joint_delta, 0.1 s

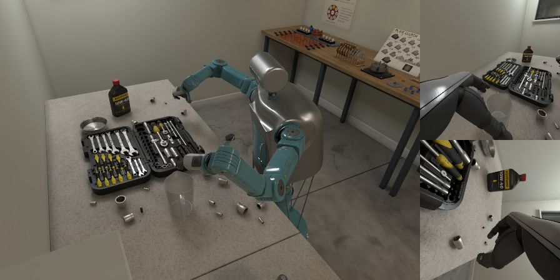R joints 120 62 -100 114 52 -115 57, 495 -435 978, -31 -53 -78, 87 -49 -1, 24, tips 15 20 124, 15 74 125, 6 43 74. L joints 94 54 -16 65 96 -112 11, 521 396 1143, -21 -58 -79, -94 34 0, 96, tips 15 12 123, 21 -106 124, 4 -106 125. Torso joints 193. Base. Camera 629 1177 1807, -15 -80 -57, -98 18 1

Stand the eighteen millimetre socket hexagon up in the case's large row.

R507533485482504554483501t500500500i500500500m500500500 L503499499498499499500500 T499 B500500500
